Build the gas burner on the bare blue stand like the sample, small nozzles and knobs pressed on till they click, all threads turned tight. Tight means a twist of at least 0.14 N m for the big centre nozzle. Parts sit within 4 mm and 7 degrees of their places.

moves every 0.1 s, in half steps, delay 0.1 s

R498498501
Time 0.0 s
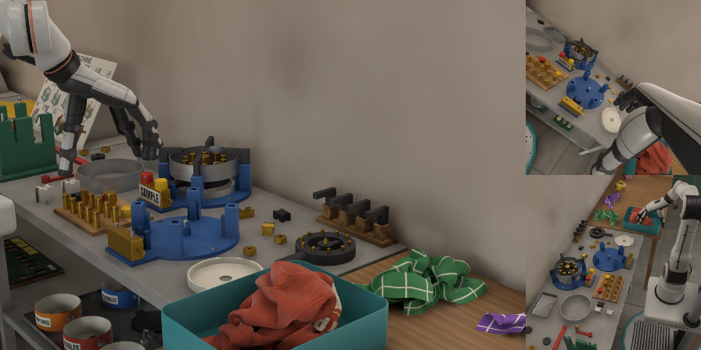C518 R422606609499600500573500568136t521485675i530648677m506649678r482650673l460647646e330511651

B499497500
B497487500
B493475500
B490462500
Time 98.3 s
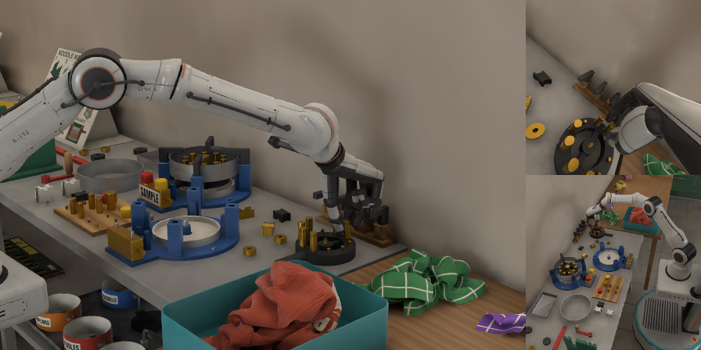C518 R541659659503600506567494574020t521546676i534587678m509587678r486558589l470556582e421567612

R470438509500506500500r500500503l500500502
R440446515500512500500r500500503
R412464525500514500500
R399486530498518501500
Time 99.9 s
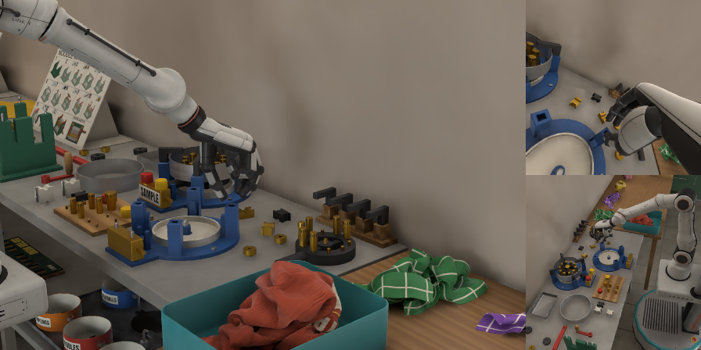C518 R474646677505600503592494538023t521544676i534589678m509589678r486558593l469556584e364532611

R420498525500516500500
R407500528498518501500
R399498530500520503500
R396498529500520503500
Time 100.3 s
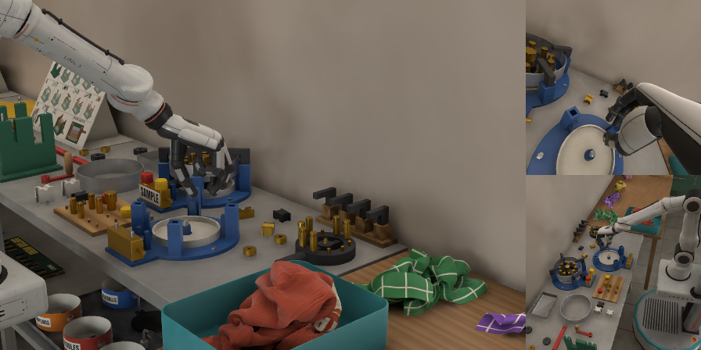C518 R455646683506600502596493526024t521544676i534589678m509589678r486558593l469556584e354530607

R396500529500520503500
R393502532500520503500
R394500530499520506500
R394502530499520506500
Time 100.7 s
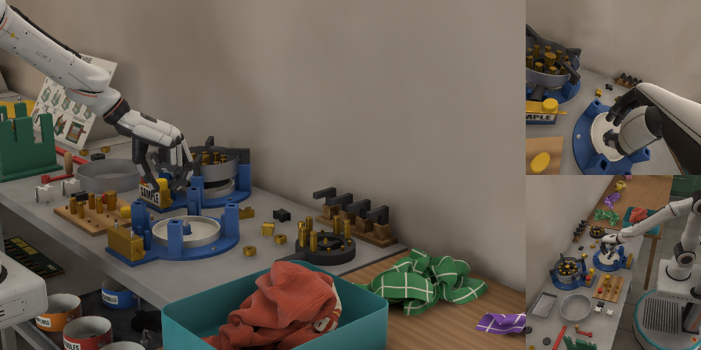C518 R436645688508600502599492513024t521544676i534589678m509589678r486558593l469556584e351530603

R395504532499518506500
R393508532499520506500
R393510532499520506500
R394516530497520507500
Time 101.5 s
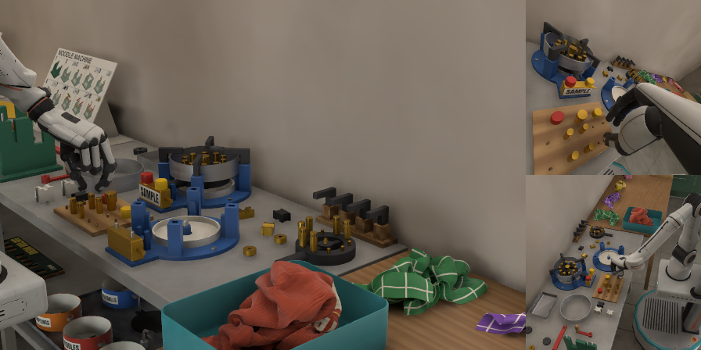C518 R389650702508600500598492482024t521544676i534589678m509589678r486558593l469556584e350531617

R479524505
R493516500
hold
R502500499500500503500
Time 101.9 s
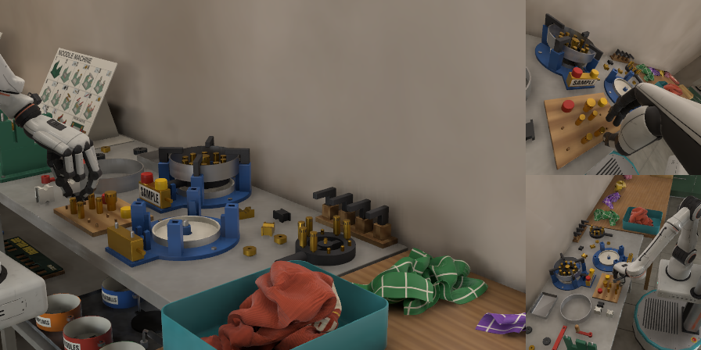C518 R384654703506600499598494479024t521544676i534589678m509589678r486558593l469556584e349532621

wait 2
R499500498
hold
R500500497
R502500496
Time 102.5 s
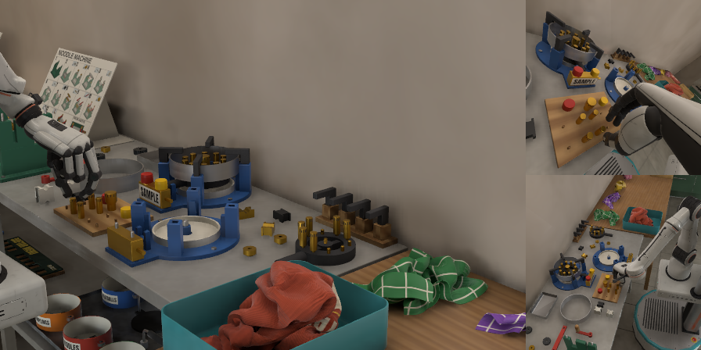C518 R384654703505600499598494479024t521544676i534589678m509589678r486558593l469556584e349532621

R502500496
hold
hold
R505516504
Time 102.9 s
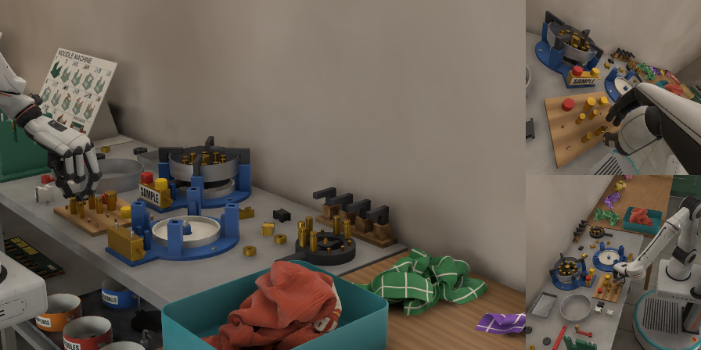C518 R384654703505600499598495479024t521544676i534589678m509589678r486558593l469556584e350532621

R507534510
R506542508
R501534502
R500520497
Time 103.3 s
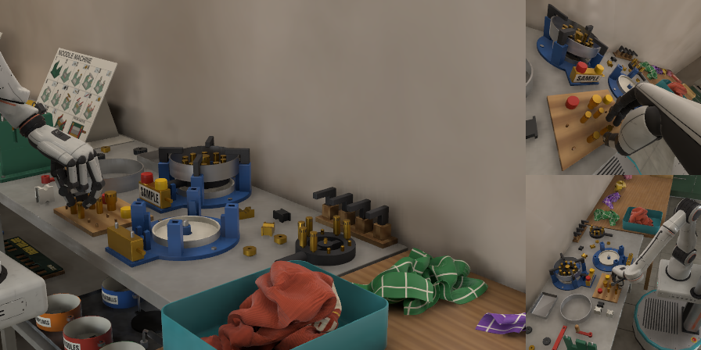C518 R385662704505600498598494479024t521544676i534589678m509589678r486558593l469556584e350534627

hold
hold
Rt501503500i500497500m500497500
Rt501505500i500495500m500495500
Ri500495500m500495500
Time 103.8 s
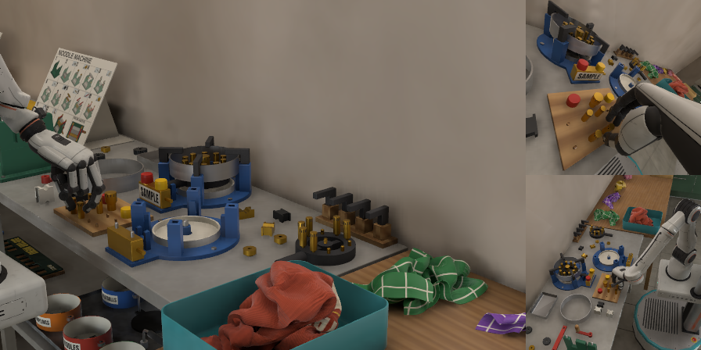C518 R385663704505600499598495479020t521546676i534587678m509588678r486558593l469556584e350534628

Rt500504500i500495500m500495500
Rt500503500i500495500m500495500
Rt500504500i500494500m500495500
Rt500501500i500497500m500495500
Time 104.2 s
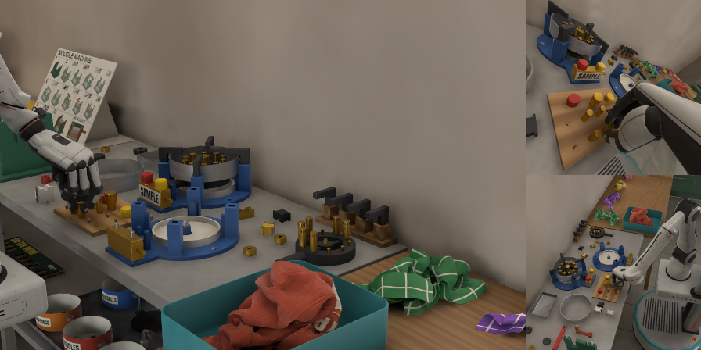C518 R385663704505600499598495479010t522550676i534582678m509582678r486558593l469556584e350534628

Rt500499500i500500499m500495500
Rt500504499i499496499m500499499
Rt501511497i499494498m500498498r500500498l501500498
Rt501515496i499492498m500497498r500500496l501501496
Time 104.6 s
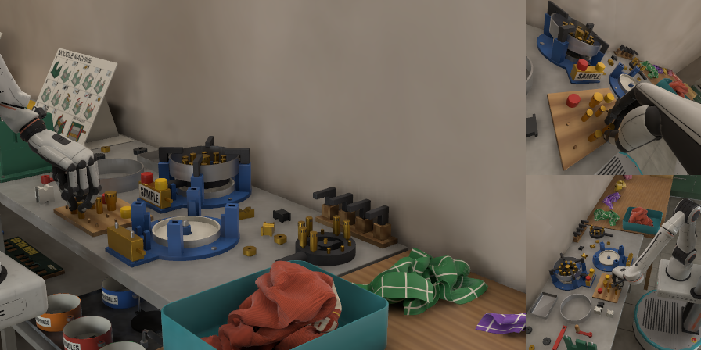C518 R385663704505600499598495479007t521550677i534579678m509578678r486558593l469556584e350534628

Rt501513496m499495498r500500496
Rr500500496l501501496
Rr500500496l501501497
Rt502511497i497492497r500501496l501501497
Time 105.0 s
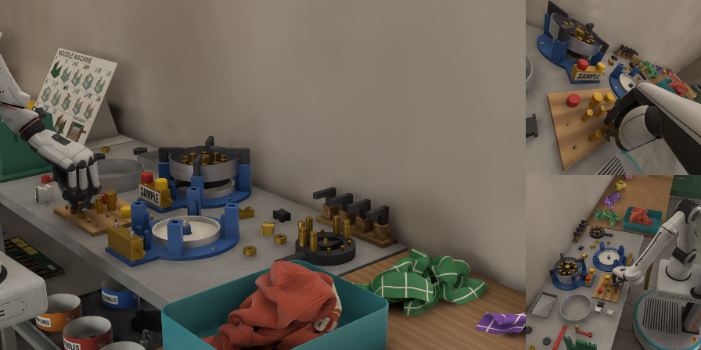C518 R385663704505600499598495479004t521553676i535579679m508577677r486558588l470557579e350534628

Ri497491497r500501496l500501497
hold
Rt502513496r499501496l500501497
R503498498l500501497
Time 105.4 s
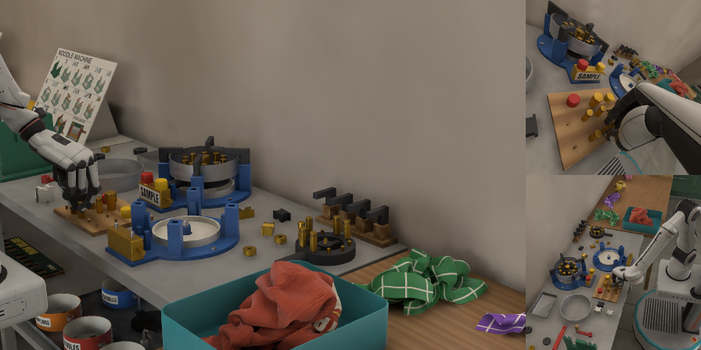C518 R385663704505600499598495479004t521553676i534579679m508577677r486558584l470558576e350534628

Rr499501497
Rr500502498l500501498
R500498497t503514496i498490497m500496498
Ri498490496
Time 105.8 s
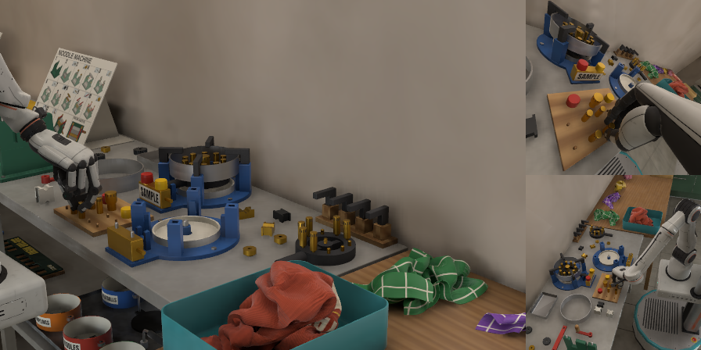C518 R385663704505600499598495479004t521553676i534579679m508577677r486560580l469560572e350534628

R500484497t503515495
R500460497
R505436497i497489496m500495498
R514420495t503516495m500495497
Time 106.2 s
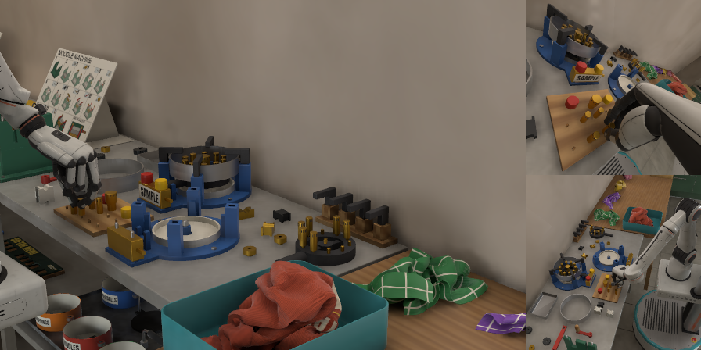C518 R385657704505600499598495479003t521553676i535579678m508577677r486561579l469560572e350532622

R538426485
R572452474
R593474466
R601480463
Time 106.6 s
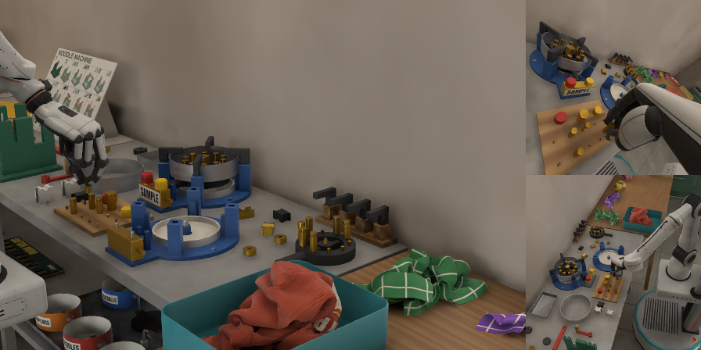C518 R396644701505600499598495479003t521553676i534579678m508577677r486561579l469560572e351531612

R603482462
R603486462
R602490465
R604494464
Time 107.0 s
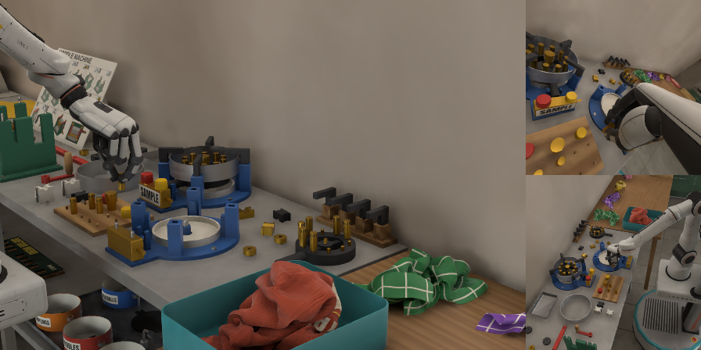C518 R417641693503600499598496479003t521553676i534579678m508577677r486561579l469560572e352530608

R603498462
R603498462
R601498463
R601500463501502494500
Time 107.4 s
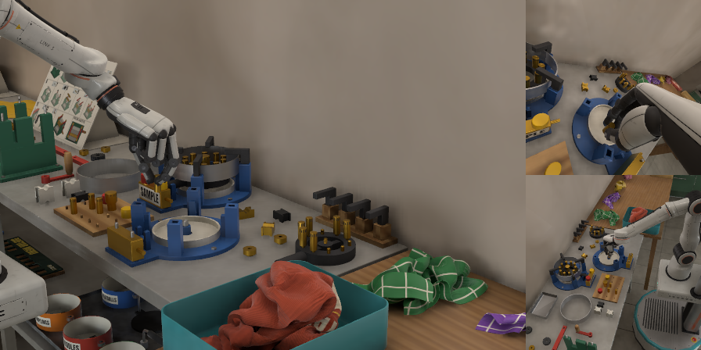C518 R440640686503600499598497479003t521553676i534579678m508577677r486561579l469560572e355531610

R604500464
R602498465
R603500462
R601500463
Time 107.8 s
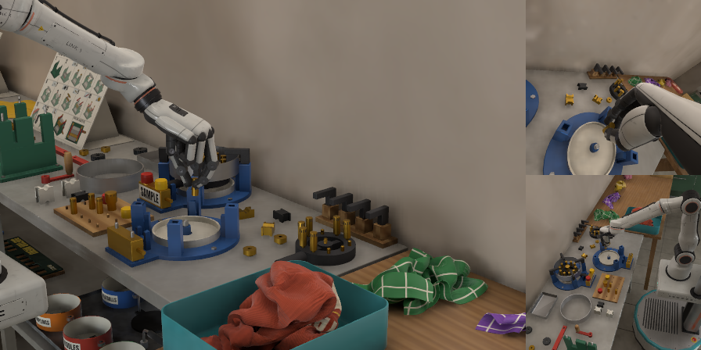C518 R459640679504600499598496479003t521553676i534579678m508577677r486561579l469560572e360531613

R603498462i497487496m500496499
R601500463
R601500463
R602502465
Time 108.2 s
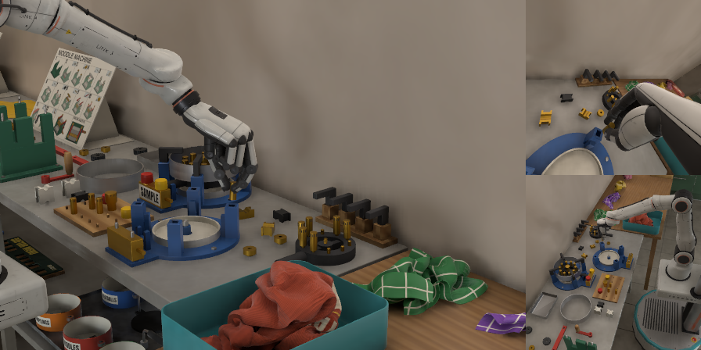C518 R484641671504600499598496478003t521553676i534579679m508577678r486561579l469560572e373535618

R602502465
R601506463
R600506464
R602508465
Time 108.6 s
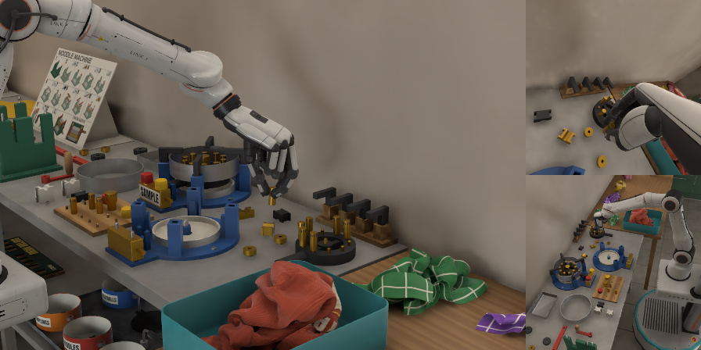C518 R506642663504600499598496478003t521553676i534579679m508577678r486561579l469560572e386540621

R602508465501500494500
R601508463
R600506464
R598508465
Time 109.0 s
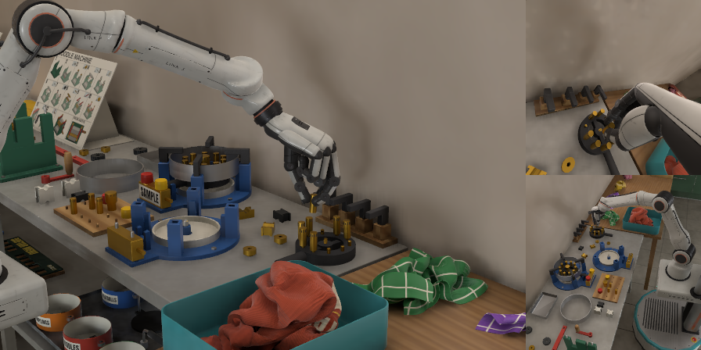C518 R528643656505600500598495479003t521553676i534579679m508577678r486561579l469560572e401549622

R578514472
R547522484
R520520493
R504514499
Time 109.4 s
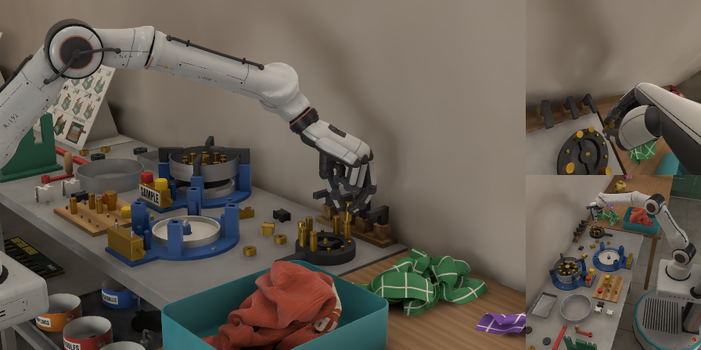C518 R542647651505600500598495479003t521553676i534579679m508577678r486561579l469560572e410557622

hold
hold
hold
hold
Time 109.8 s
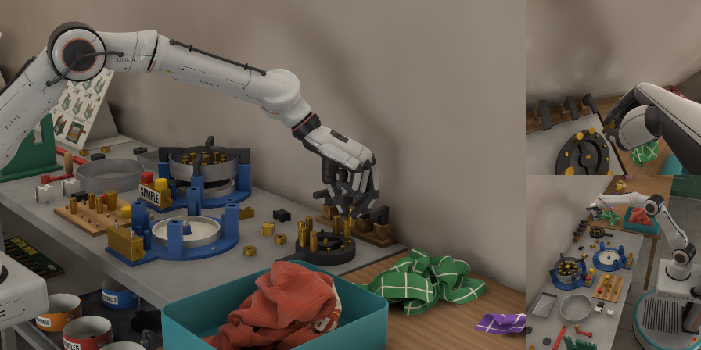C518 R542648651506600500597494478003t521553676i534579679m508577678r486561579l469560572e410557622

hold
Rt504516495i496487495m500496498
R496498501
hold
hold
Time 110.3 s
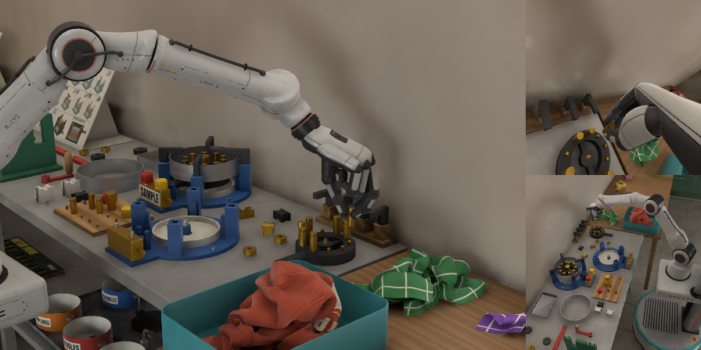C518 R542648651506600500597494478003t521553676i534579679m509577677r486561579l469560572e410556622

hold
R494510499505500497500
R489524498507500493500
R490538497505500494500
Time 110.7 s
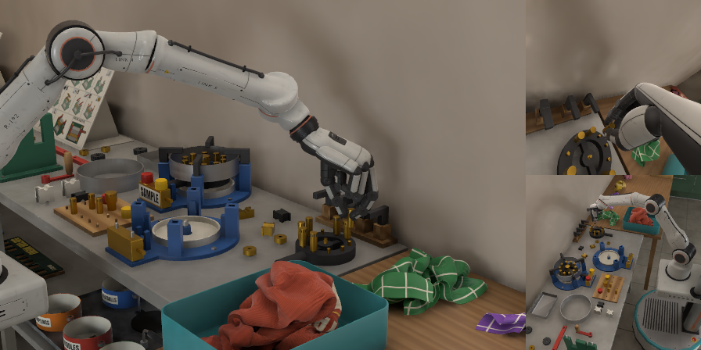C518 R541651651508600502597492478003t521553676i534579679m509577677r486561579l469560572e409555621

R496544501
R497544500
R496534501
R496518501
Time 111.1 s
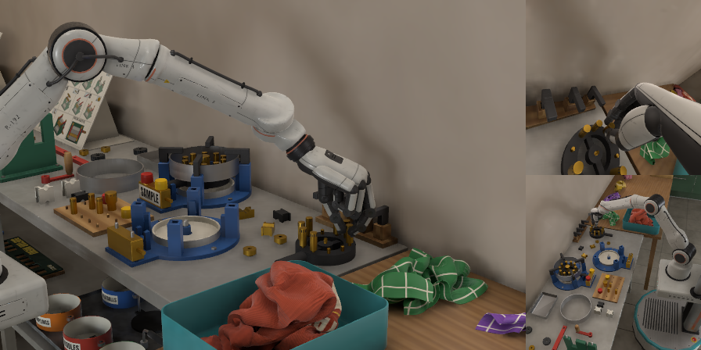C518 R541659651510599504597491478003t521553676i533579679m508576677r486561579l469560572e411557622

hold
R497506500
R497500500
hold
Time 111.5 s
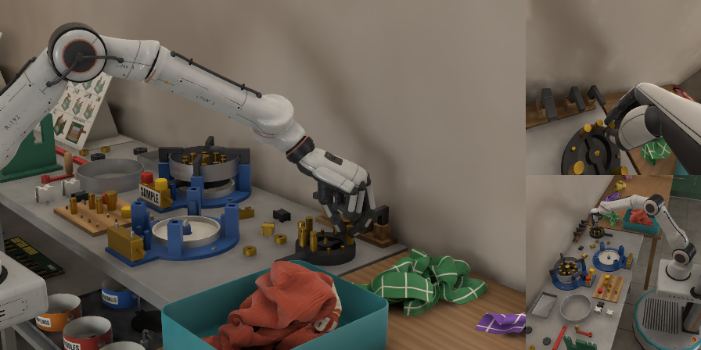C518 R541659651510599503597491478003t521553676i534579679m508576677r486561579l469560572e411557622

R497500500
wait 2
Rt502508497i499493497m500499499
Rt500499500i500499500m500499500
Ri500501500m500501500
Rt500499500i499502500m500502500
Rt500498500i499502500m500503500
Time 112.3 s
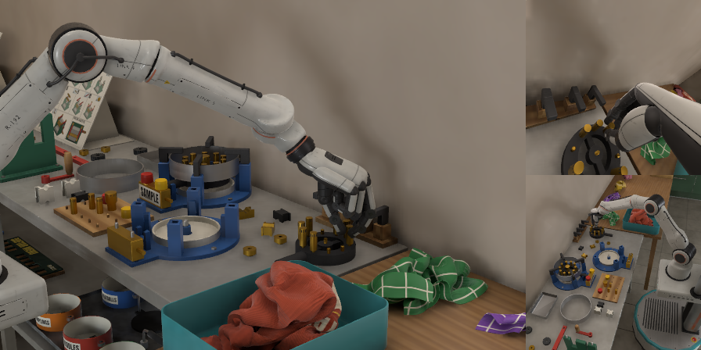C518 R541659651510599503597491478006t521551676i534581679m508577677r486561579l469560572e411557622

Rt500497500i499502500m500504501
Rt500494500i500508499m500509501r500500504l501498504
Rt500496500m500510500r500498505l500498504
R497496500i500504499m500505500r500497510l501497508
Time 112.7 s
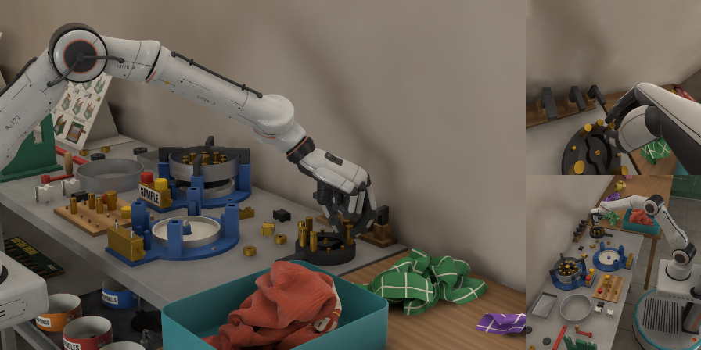C518 R541660651510599503597491478014t521548676i533585679m508582678r486560581l469559573e411557622

Ri500499500l500499505
R497484500t501500500r499500505l500500504
R497460500r500500503l500500502
R483442504t500498500i500501500m501502500r500500503l501500502
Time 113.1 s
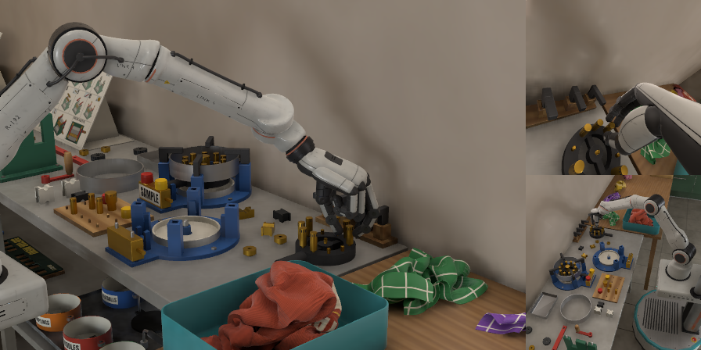C518 R541658651510599504597491478021t521545676i533588678m508588678r486558591l469557581e410556621

R456440514500504500500t500498500l501500502
R428454526500508500500l501500502
R408476536498510501500l500499502
R397496538500510503500
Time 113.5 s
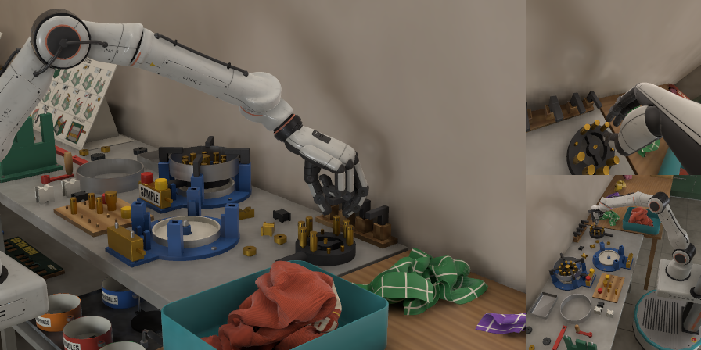C518 R530647655511599503596491474024t521544676i533589678m509589678r486558593l470557584e398547622

R397500538500512503500
R394500538498512504500l501500500
R396500539498510504500
R396500539498510504500
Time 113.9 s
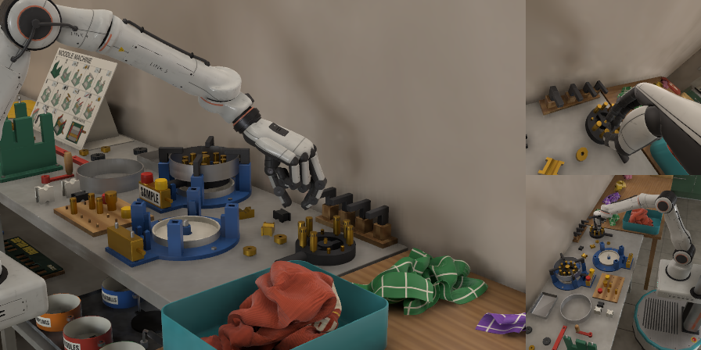C518 R508646663510599502594491466024t521544676i533589678m509590678r486558593l470556584e385540623

R396500536499510506500
R396500536499510506500
R397500538501512504500
R396500539501512504500
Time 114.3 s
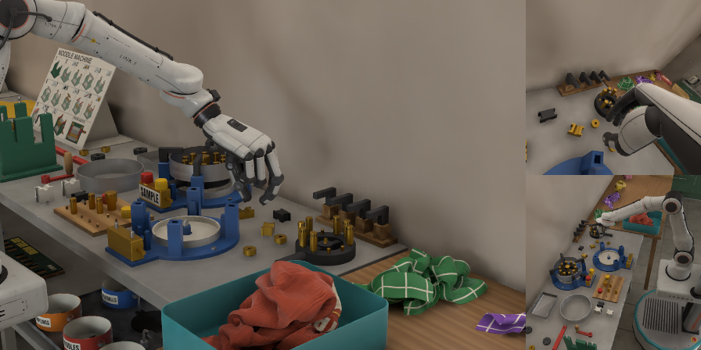C518 R486646671510600500591491459024t521544676i533589678m509590678r486558593l470556584e375536623

R394500538499510506500
R396500536499510506500
R396500539499510506500
R396500539498510504500
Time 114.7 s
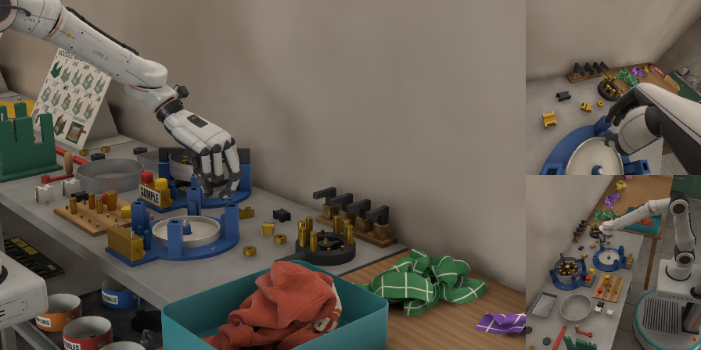C518 R464646679509600500587492452024t521544676i533589678m509590678r486558593l470556584e367534623

R394500538499512506500
R396500536499512506500
R397500538501510504500
R397500538501510504500
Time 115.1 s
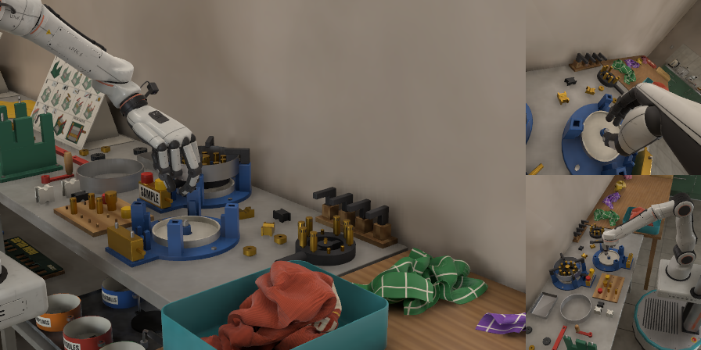C518 R442645688508600498583492444024t521544676i533589678m509590678r486558593l470556584e361534624

R396502536499510506500
R397504538499510506500
R397506538501510504500
R396508536501512504500
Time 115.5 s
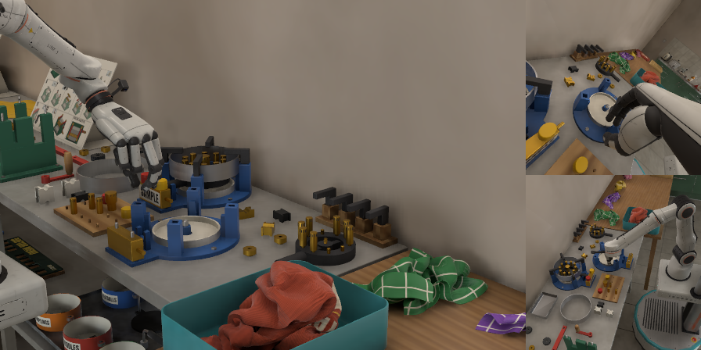C518 R420646696508600497578492438024t521544676i533589678m509590678r486558593l470556584e357534628

R396510536499512506500
R399512537499510506500
R399512537501510504500
R400512536501510504500
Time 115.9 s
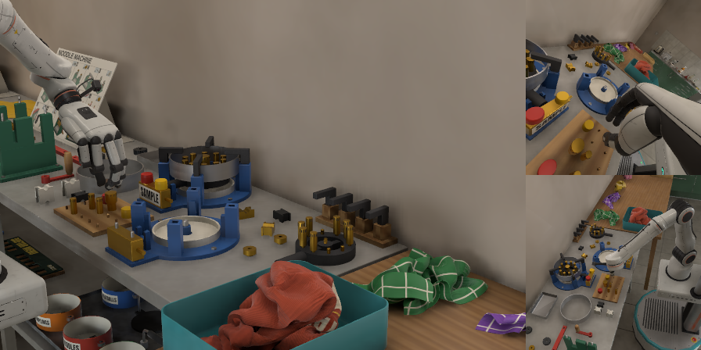C518 R397648704506600496573493432024t521544676i533589678m509590678r486558593l470556584e354537636

R400512536501510504500
R420516529502508506500
R451522517501506504500
R480522507
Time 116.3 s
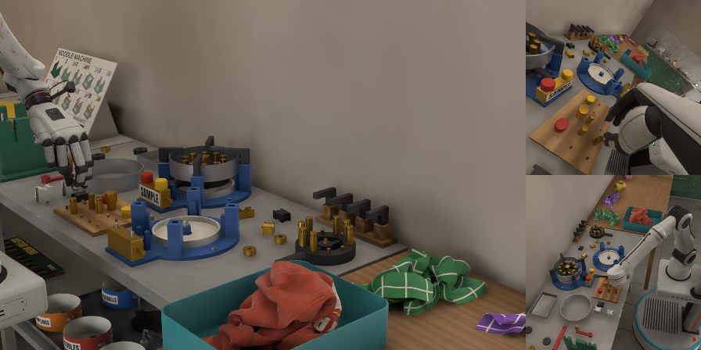C518 R379651711505600496568494427024t521544676i533589678m509590678r486558593l470556584e350540643

R494514502
R499506498
hold
hold
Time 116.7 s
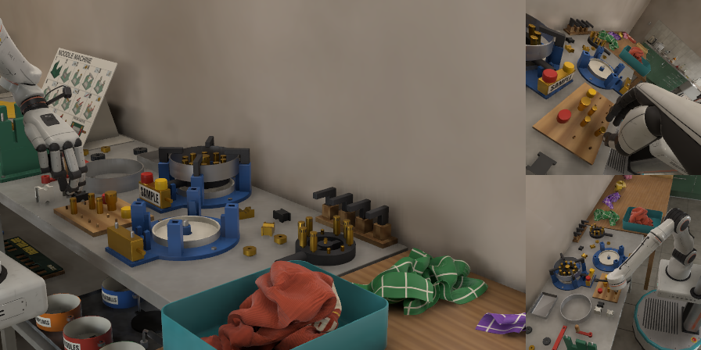C518 R377654711504600496568494426024t521544676i533589678m509590678r486558593l470556584e350541644

hold
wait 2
R502498496
hold
hold
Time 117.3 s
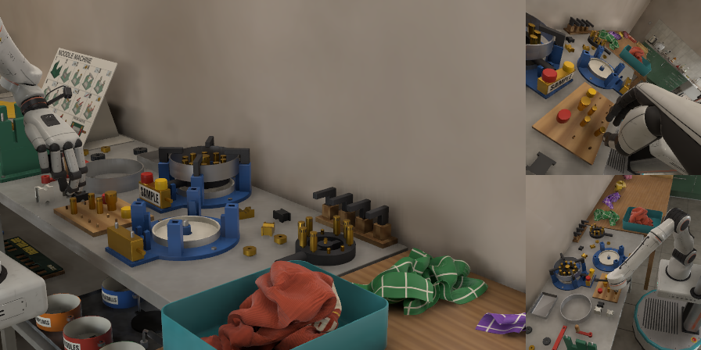C518 R377654711504600496568495427024t521544676i533589678m509590678r486558593l470556584e350540644

hold
R507518503
R510536508
R509542506
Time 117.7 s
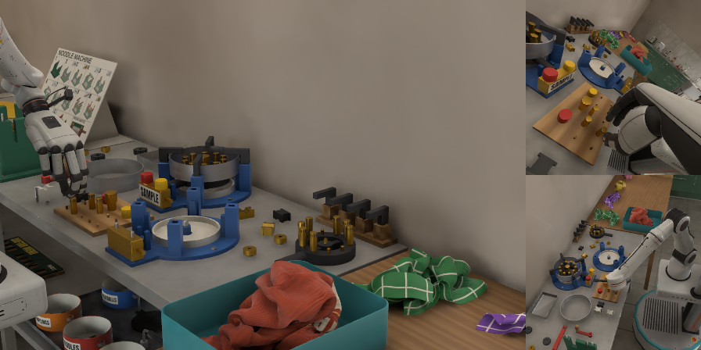C518 R378658712504600496568494427024t521544676i533589678m509590678r486558593l470556584e350542647

R503534500
R500518497
hold
R500498497
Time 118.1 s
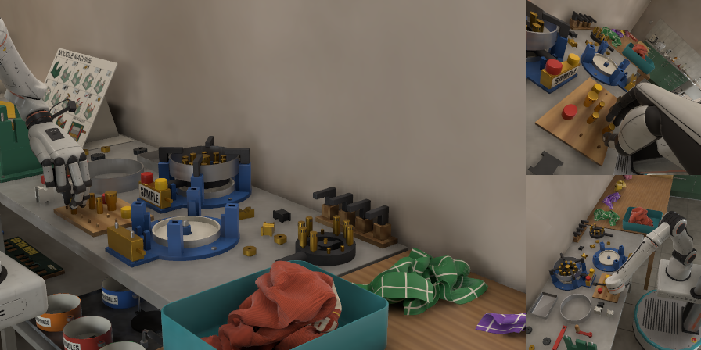C518 R379663712504600496568494426024t521544676i533589678m509590678r486558593l470556584e350543649

Rt500502500i500497500m500498500
Rt500504500i500494500m500496500
Rt500504500m500496500
Rt500504500i500494499m500495500
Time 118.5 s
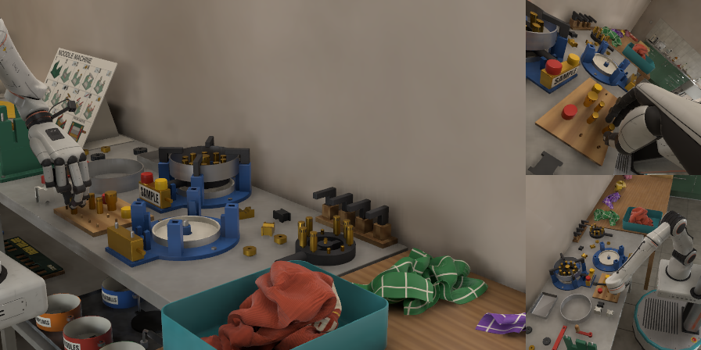C518 R379663712504600496568494426016t521547676i533584678m509586678r486558593l470556584e350543649

Rt500504500i500494499m500495500
Rt500504500i500495500m500495500
Rt500499500i500501500m500495500
Rm500495500
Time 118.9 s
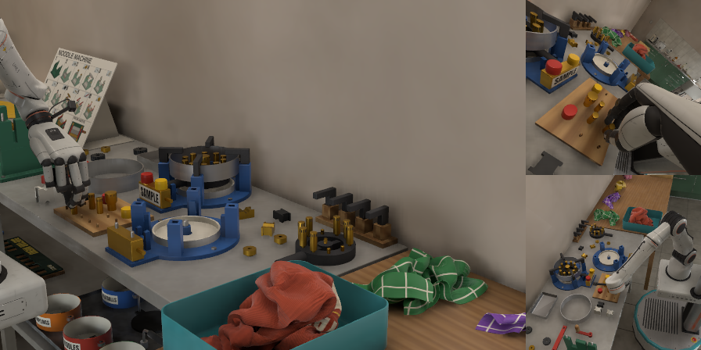C518 R379663712504600496568494426009t521549677i534580678m509580678r486558593l470556584e350543649

Rt500501500i500499500m499500500
Rt501508498i500495499m499499499r500500499l500500499
Rt501512497i499494498m499497498r500500496l500500496
Rt501508498i499495499m500497499l501500496
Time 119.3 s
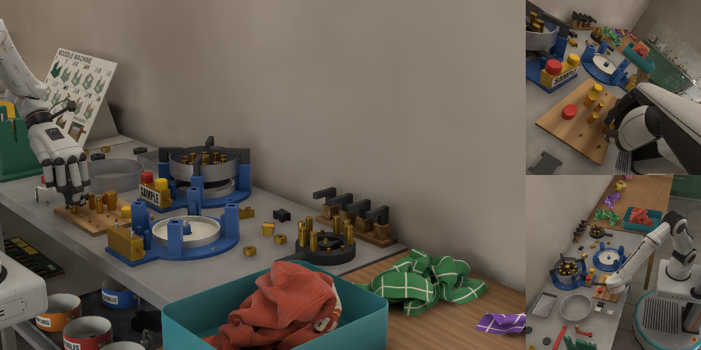C518 R379663712504600496568494426006t521551676i534579678m508578677r486558592l470556583e350543649

Rt501508498i499495499m500497499r500500496l501501496
Rt501509497i498493497m500497498r500500496l501501496
Rt501510497i498493497r500501496
Rt502511497i498493498m500496498r500501496l500501497
